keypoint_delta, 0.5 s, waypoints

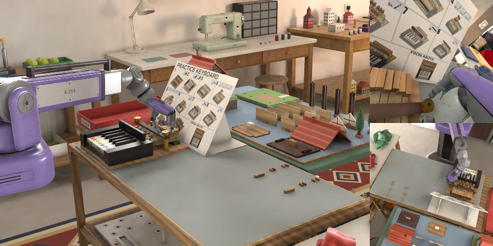R -93 616 1783, -1 100 -1, 100 1 -5, 16, tips 14 23 122, 15 71 123, 6 36 87, -9 31 78, -19 33 70. Base. Camera 714, -1 31 95, 100 4 0

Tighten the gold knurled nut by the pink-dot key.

R500499498520500474482500531t500500500i500501500m500500500r500500500l501500501 B500500500
